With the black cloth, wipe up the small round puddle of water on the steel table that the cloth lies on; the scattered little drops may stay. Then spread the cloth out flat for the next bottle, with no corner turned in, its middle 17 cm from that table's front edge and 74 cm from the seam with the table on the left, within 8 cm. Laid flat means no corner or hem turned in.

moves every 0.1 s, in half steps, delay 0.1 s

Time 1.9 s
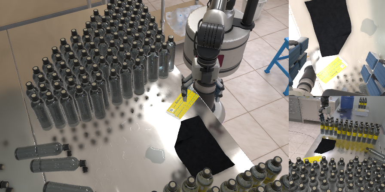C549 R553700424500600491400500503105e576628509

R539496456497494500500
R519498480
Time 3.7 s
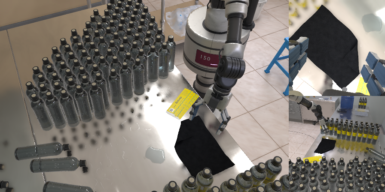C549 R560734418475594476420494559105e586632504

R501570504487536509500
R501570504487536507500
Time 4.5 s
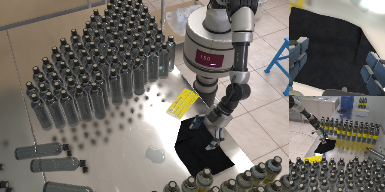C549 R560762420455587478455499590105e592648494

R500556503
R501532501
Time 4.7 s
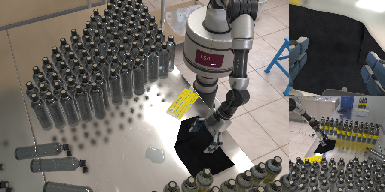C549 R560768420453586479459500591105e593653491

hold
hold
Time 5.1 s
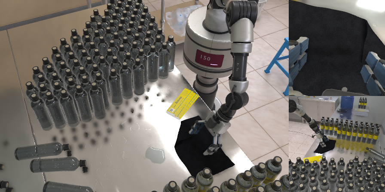C549 R560771421453586479459500591105e593656490

R499506499
R499510499
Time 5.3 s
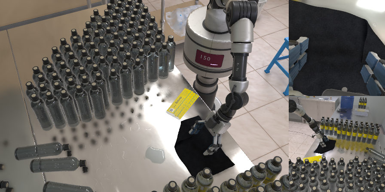C549 R560771421453586479459500591105e593656490

R500512500
R500512500
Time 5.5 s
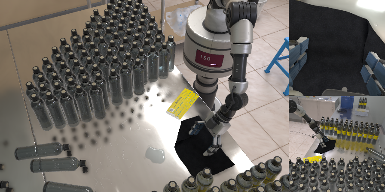C549 R560772420453586479459500591105e593657490

R500512500
R500512500
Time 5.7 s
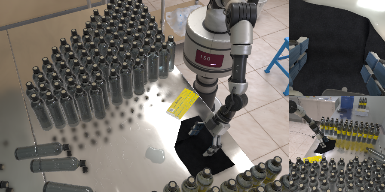C549 R560773420453586479458500591105e593658490

R500512500
R500510500
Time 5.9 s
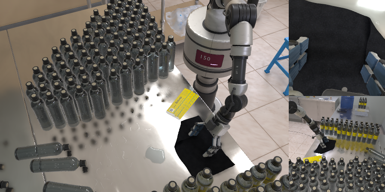C549 R560775420453586479459500591105e593659489

R500510500
R500500500
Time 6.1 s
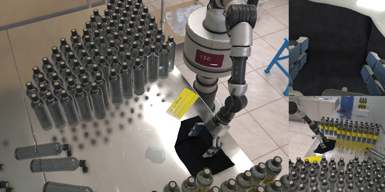C549 R560775420453586479459500591106e593659489

hold
hold
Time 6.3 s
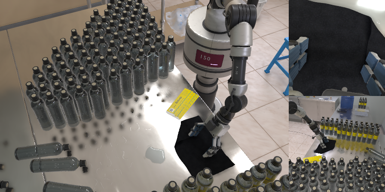C549 R560775420453586479459500591105e593659489

hold
hold
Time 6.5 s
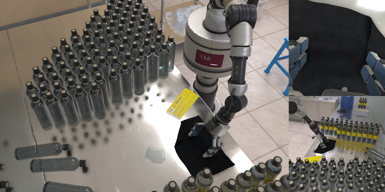C549 R560775420453586479459500591105e593659489

hold
R494502497
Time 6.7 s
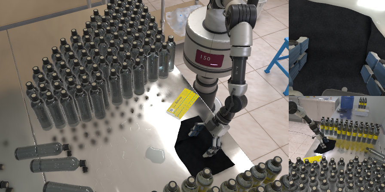C549 R560775420453586479459500591106e593659489

R474504486
R447506475
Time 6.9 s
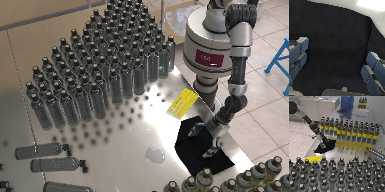C549 R559775420453586479458500591106e593659489

R427506464
R417506460
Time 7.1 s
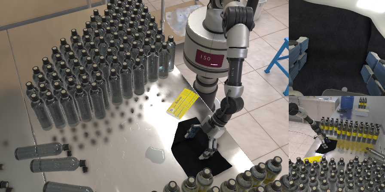C549 R554775417453586479459500591106e590661489

R413508458
R410508461
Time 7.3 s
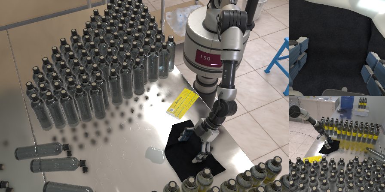C549 R546775413453586479459500591106e586665488

R408508471
R406508483
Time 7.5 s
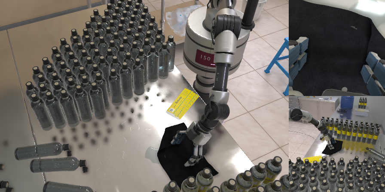C549 R537775409453586479459500591106e581670488

R404508499
R405508506
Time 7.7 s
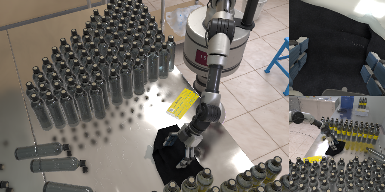C549 R528775408453586479459500591106e576675488

R411508500
R420510492
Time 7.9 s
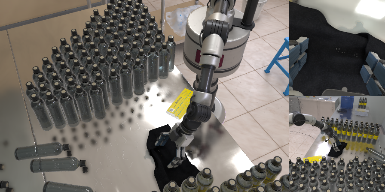C549 R519775409453586479459500591106e572677489

R428510490
R432510497
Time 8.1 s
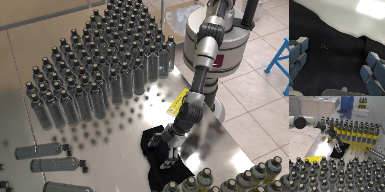C549 R512775407453586479459500591106e568682490

R441510516
R455510536
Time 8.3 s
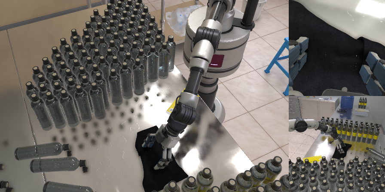C549 R506775407453586478458500591106e565688491

R482510552
R507510558
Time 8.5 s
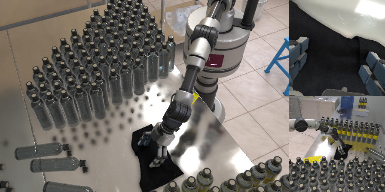C549 R502775411453586478458501591105e562686492

R535510550
R551510538503502500500
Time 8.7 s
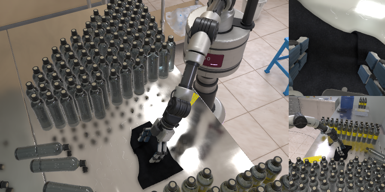C549 R504775416453585478458501591105e561677493

R562510517
R560510497
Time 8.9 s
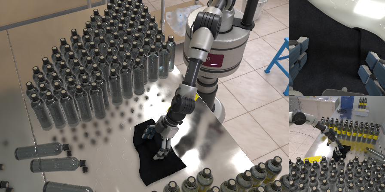C549 R509775419453585478459501591105e563671493

R548510472
R526510454
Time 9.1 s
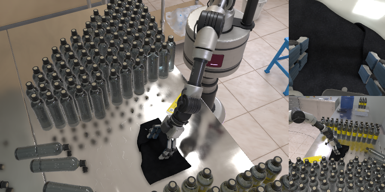C549 R514775418453585478459500591105e566669492

R498510448
R472510449
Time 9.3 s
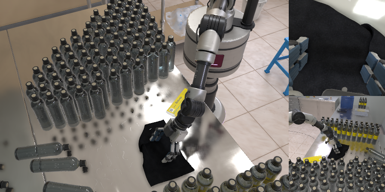C549 R516775413453586479459500591106e568672491

R452510463
R441510480
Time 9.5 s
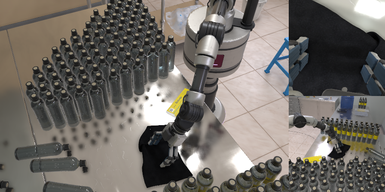C549 R513775409453586480459499591106e568680490

R439510504
R447510525
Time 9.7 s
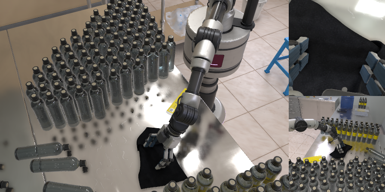C549 R508775407453586480459500591105e566688491

R467510544
R493510555
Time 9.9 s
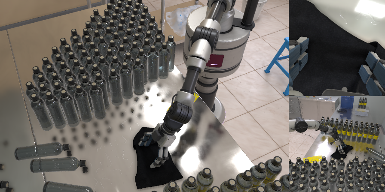C549 R503775410453586479459500591105e563688492

R523510555
R546510544
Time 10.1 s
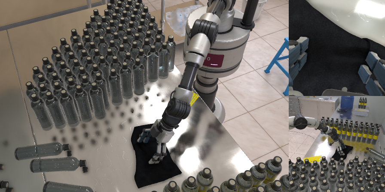C549 R503775415453586478459501591105e561680493

R563510521
R572510499
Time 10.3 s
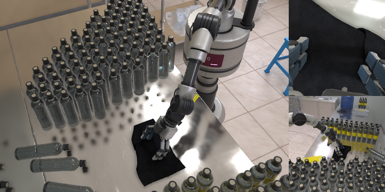C549 R508775418453585478459501591105e562672493

R580510475
R585510460
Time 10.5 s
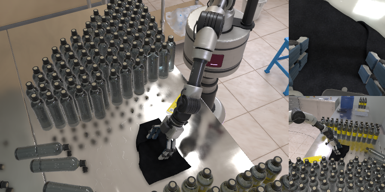C549 R514775418453585478459501591105e566670492

R588510454
R587510456
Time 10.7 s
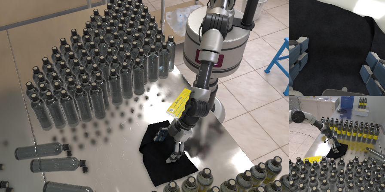C549 R522775413453586479459500591106e571671490

R588510468
R588510484
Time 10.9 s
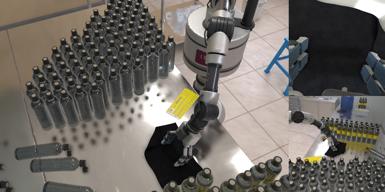C549 R531775409452586479459499591106e576673489

R590510510
R591510528
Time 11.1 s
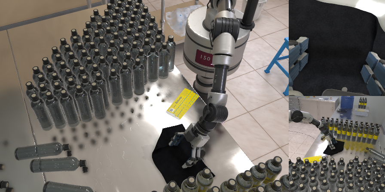C549 R539775408452586479459499591106e580673487

R592510538
R589510541
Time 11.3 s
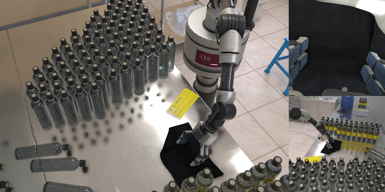C549 R548775411452585479459500591106e585669487

R582510539
R568510533
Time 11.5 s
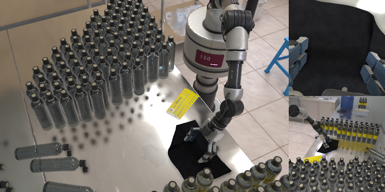C549 R556775415452585479459500591106e590665488

R542510522
hold
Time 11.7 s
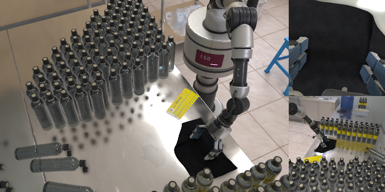C549 R562775418453585479459500591106e594662488

hold
hold
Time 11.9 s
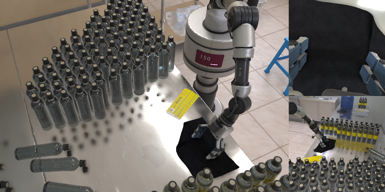C549 R563775418453585479459500591106e595661489

R501490501501498499500
R500480503503496497490
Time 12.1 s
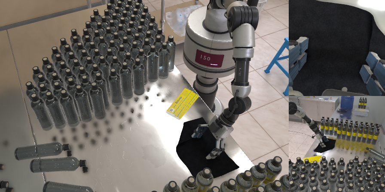C549 R563775418453586479459500591106e595661489

R495474507506488495490
R491478511509482492484
